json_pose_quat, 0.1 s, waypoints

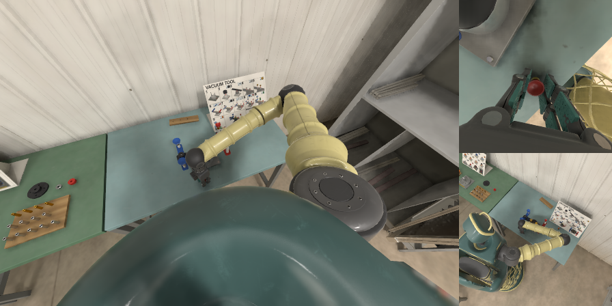R 467 -102 30, 0 0 -100, -98 -18 0, 26. Base. Head -33 57. Camera 109 -39 808, 46 -30 -84, -54 -84 0
{"arm": {"position": [0.467, -0.102, 0.030], "rotation": [0.000, -0.769, 0.639, -0.001], "gripper": 0.026}, "base": [0.000, 0.000, 0.000], "head": [-0.573, 0.988]}

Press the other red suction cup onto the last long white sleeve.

{"arm": {"position": [0.470, -0.112, 0.057], "rotation": [0.001, -0.768, 0.640, 0.000], "gripper": 0.000}, "head": [-0.572, 0.988]}
